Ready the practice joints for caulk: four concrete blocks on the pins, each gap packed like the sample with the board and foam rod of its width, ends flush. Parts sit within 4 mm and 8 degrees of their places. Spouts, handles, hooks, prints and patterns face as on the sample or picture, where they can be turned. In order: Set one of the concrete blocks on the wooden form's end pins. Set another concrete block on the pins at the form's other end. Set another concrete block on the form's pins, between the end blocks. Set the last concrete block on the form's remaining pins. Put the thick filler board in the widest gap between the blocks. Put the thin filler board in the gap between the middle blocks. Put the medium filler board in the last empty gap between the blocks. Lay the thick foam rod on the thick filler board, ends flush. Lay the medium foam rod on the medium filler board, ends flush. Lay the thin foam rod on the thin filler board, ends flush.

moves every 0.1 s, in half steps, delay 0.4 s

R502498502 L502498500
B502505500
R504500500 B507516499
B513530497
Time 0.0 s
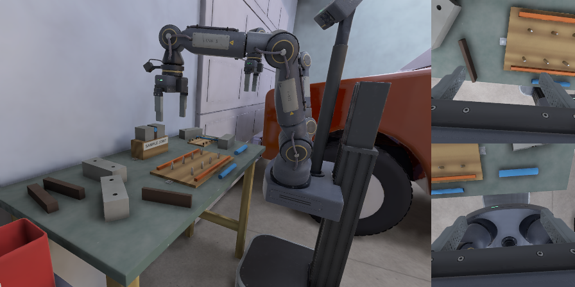C516 R543509504500600500543500590110e609469541 L468533417500600500543500590110e546476412

L498502496 B518542496
B521549496
B520548497
B517541497
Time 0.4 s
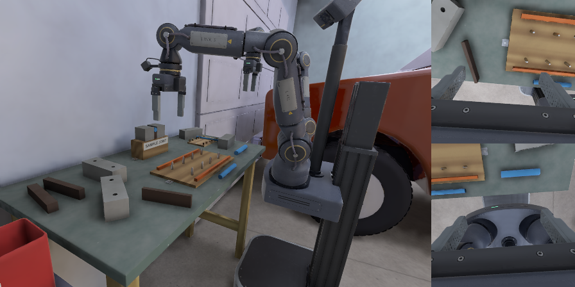C516 R540509502500600500544500590110e607469539 L465532415500600500544500590110e544476410

B512528498
B506513499
hold
hold
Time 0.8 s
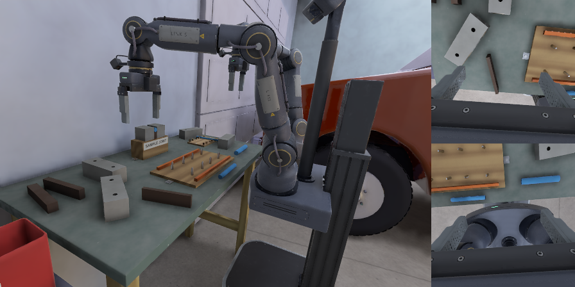C516 R523509487501600500545500590110e592469525 L447533401501600500544500590110e527476397

hold
hold
hold
R502498502
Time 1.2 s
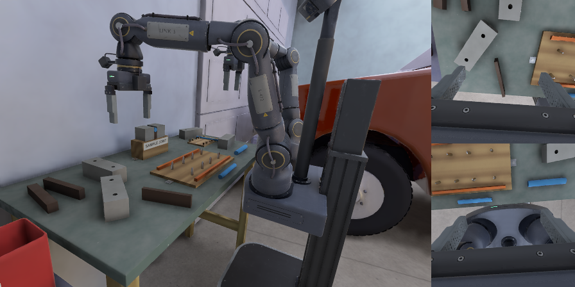C516 R520509484500600500545500589110e587469520 L443533399500600500545500589110e521475392

hold
hold
hold
R502504506500504500468 L502506496500504500468
R505510514500510500500 L499516488500510500500
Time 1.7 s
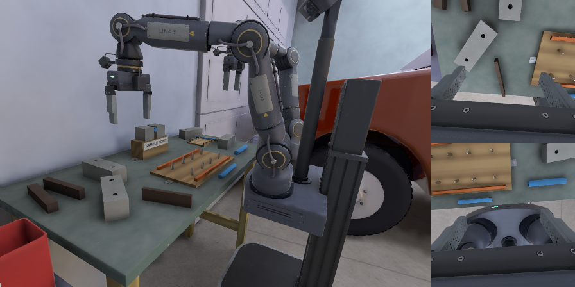C516 R519509484500600500545500589110e586469520 L443533398500600500545500589110e521476392

R506520528500518500500 L494532476500520500500
R507530540500524500500 L491546467500530500500
R506536548500530500500 L489558461500536500500
R506538550500534502500 L487560457500536502500
R506542554500538502500 L486564455500538502500
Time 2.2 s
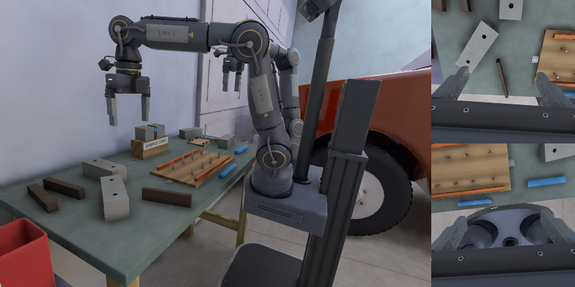C516 R519511486500600500549500587109e587469521 L442536396500600500549500587093e521476392

R508542554500536500500 L489562457500538502500
R506542556500536500500 L489560459500536500500
R506542554500536500500 L489554463498532500500
R508542554500536500500 L494542476498520502500
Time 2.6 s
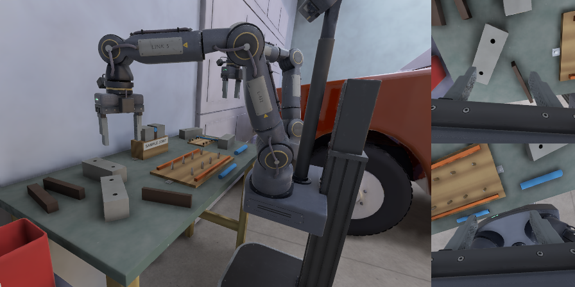C516 R520519496500600500568500573078e592469524 L439549387500600500570499571078e517478390

R508542554500536500500 L499530490500510502500
R508540554500536500500 L502514498
R506542554500536500500 L502504500
R506542552500534502500
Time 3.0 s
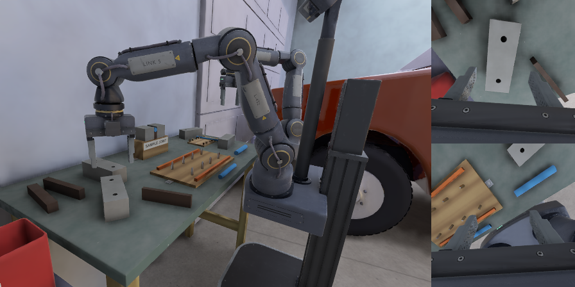C516 R521528508500600500586500552078e597470526 L436561379500600500586500551078e512481388

R506542552502534502500
R508542554502536500500
R506542554500536500500
R506540554500536500500
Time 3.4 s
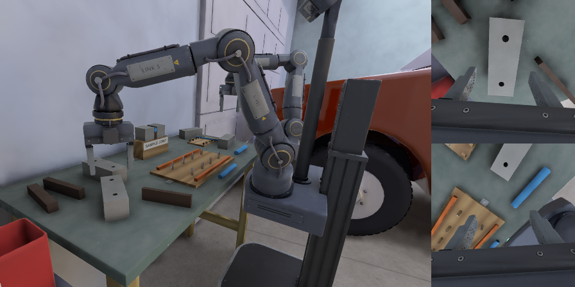C516 R522538519500600499596500527078e599470527 L436565378500600500587500549078e511482387

R506542554500536500500
R506542552500536500500
R506542552500534502500
R508544548502530502500
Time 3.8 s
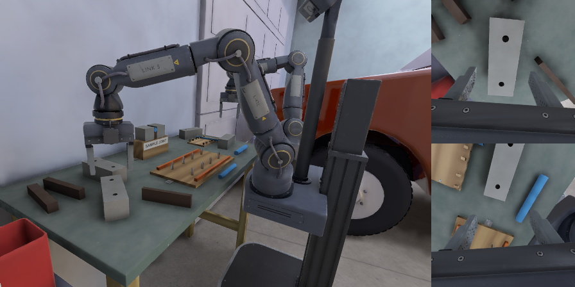C516 R523547531500600500600500500078e600471528 L436565378500600500587500549078e511482387

R507544538502526500500
R504540522500516500500
R503528508
R502514502
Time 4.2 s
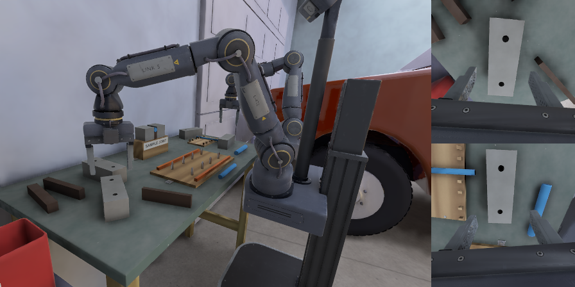C516 R524557542500600500597500474078e597471529 L436564378500600500587500549078e511482387

R502504500
hold
hold
hold
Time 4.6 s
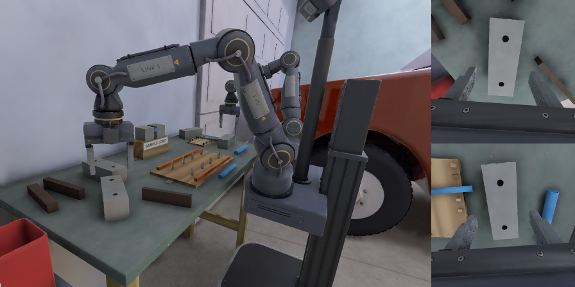C516 R525564546500600500594500465078e593471530 L436564378500600500587500549078e511482387

hold
hold
R504498502 L504496500
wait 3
L502506502
L502514502
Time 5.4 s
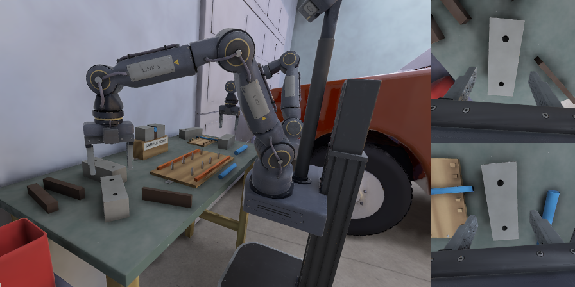C516 R524565546500600500594500465078e593471531 L436564378500600500587500549078e511482387

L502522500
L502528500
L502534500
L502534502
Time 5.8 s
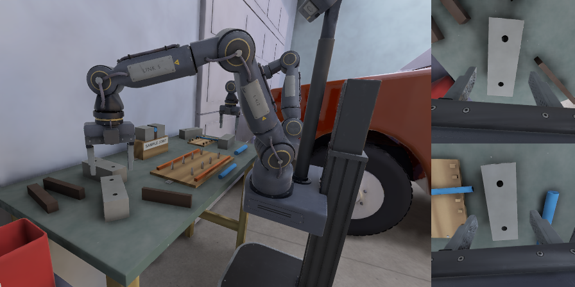C516 R525565546500600500594500465078e593471531 L436565378500600500587500549078e511482387

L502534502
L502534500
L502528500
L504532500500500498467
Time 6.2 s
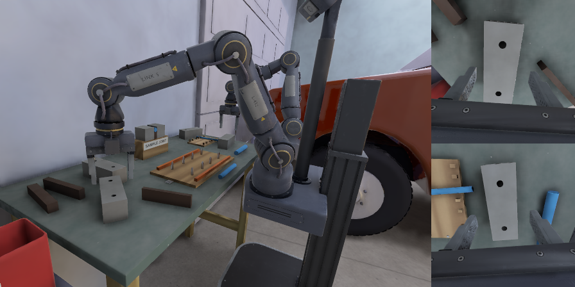C516 R525565546500600500594500465078e593471531 L436572378500600500587500549078e509484387

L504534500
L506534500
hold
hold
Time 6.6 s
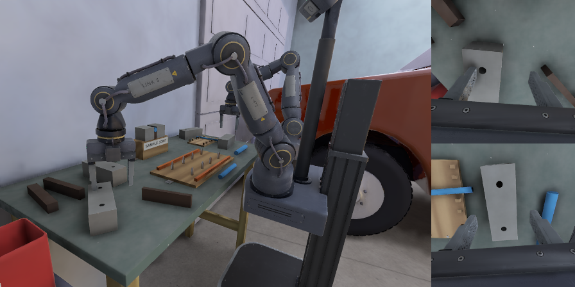C516 R525565546500600500594500465078e593471531 L436576378497600499587503549078e508484387

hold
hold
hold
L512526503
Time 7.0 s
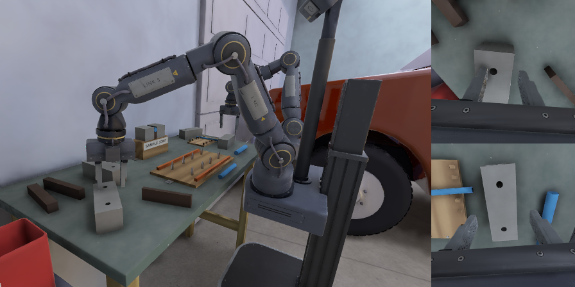C516 R525565546500600500594500465078e593471531 L435576378495600498587505549045e508484387

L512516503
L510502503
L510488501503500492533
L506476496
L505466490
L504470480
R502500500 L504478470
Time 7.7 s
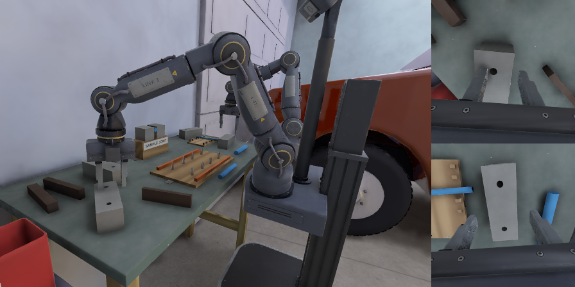C516 R525565546500600500594500465078e593472531 L436576378498600499587503549045e508484387

L503484466
L503484466
L504486472
L504490480
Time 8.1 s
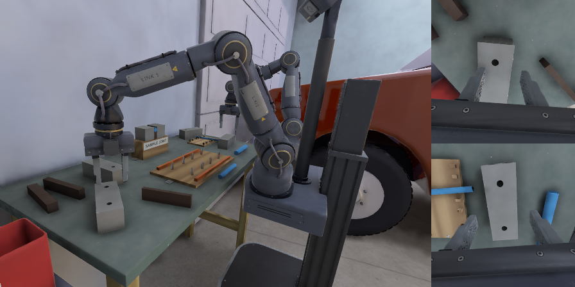C516 R525564546500600500594500465078e594471530 L437571376500600500587500549059e509484386

L503494490
hold
L502498500
hold
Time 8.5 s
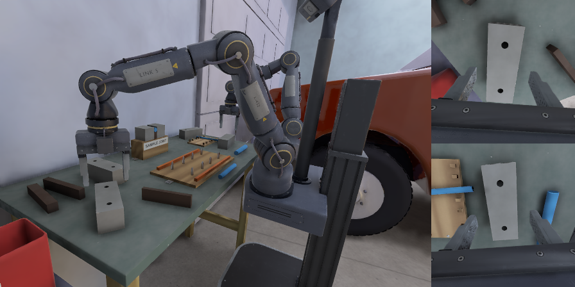C516 R525565546500600500594500465078e593471531 L437568369500600500587500549078e510484385

L502500500
L504504502
L504512502
L504518502
L506524502
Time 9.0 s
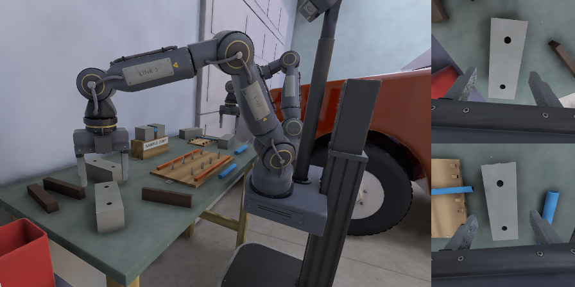C516 R525565546500600500594500465078e593471531 L437567367500600500587500549078e510484385

L506526502
L504528500
L502528500
L502530500
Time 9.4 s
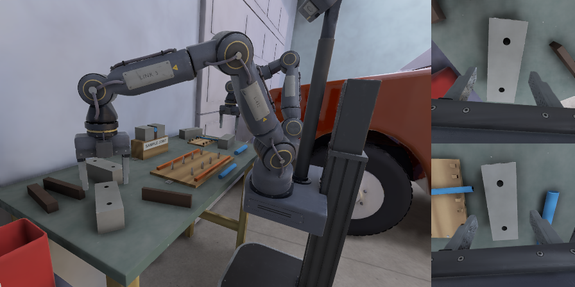C516 R525565546500600500594500465078e593471531 L437570367500600500587500549078e509484384

L502526502
L502520502500500500467
L502510500
hold
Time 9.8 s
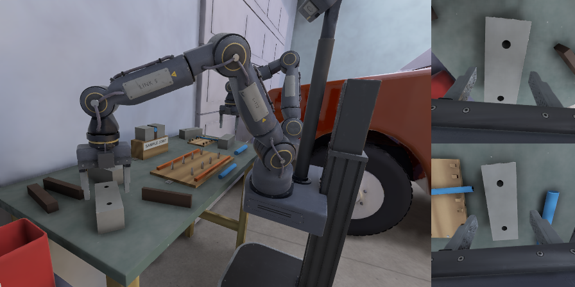C516 R525565546500600500594500465078e593471531 L438577367500600500587500549078e508486384

hold
hold
L502498502
hold
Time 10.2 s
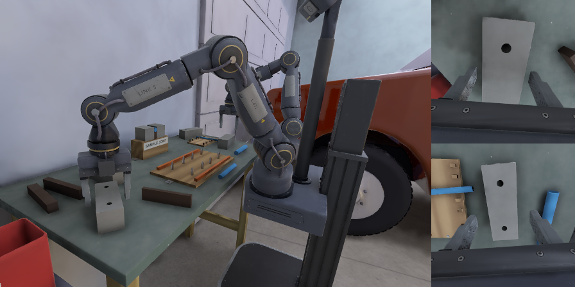C516 R525565546500600500594500465078e593471530 L438581367500600500587500549077e506487384

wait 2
L502486500
L502468500
L500434500500500502500
L502408506
L514396525500494502500
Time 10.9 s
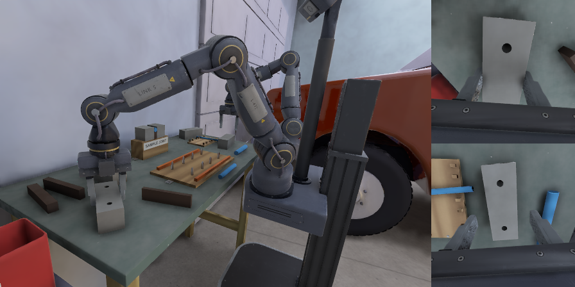C516 R525565546500600500594500465078e593471531 L438581368500600500587500549056e506487384

L528408548500488500500
L544442573500482500500
L553476588500478500500
L556488598500476500500
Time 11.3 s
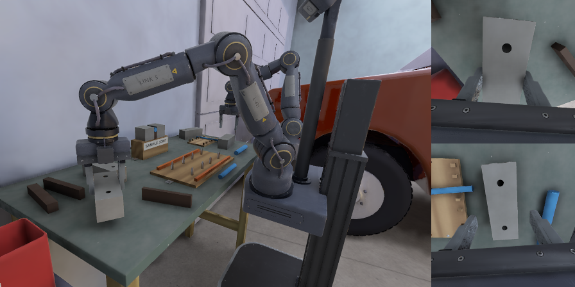C516 R525564546500600500594500465078e594471530 L438570368500600500587500549056e510484384

L558490600500476500500
L558490598502476500500
L558490596502476500500
L556490596500476500500
